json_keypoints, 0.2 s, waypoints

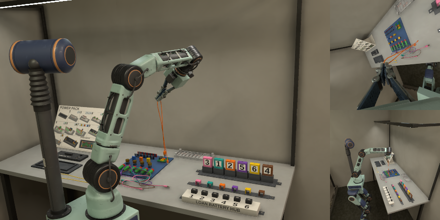R 513 124 1306, -2 71 -71, 3 -71 -71, 1. Base. Camera -633 -887 1644, 73 63 -26, 64 -77 -6
{"arm": {"points": [515.4, 38.6, 1390.4, 512.8, 130.9, 1313.0, 513.5, 116.4, 1298.4]}, "base": [0.0, 0.0, 0.000]}

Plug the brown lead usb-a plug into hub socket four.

{"arm": {"points": [515.4, 38.6, 1390.4, 512.8, 130.7, 1312.8, 513.4, 116.6, 1298.7]}, "base": [-0.2, 0.0, 0.000]}
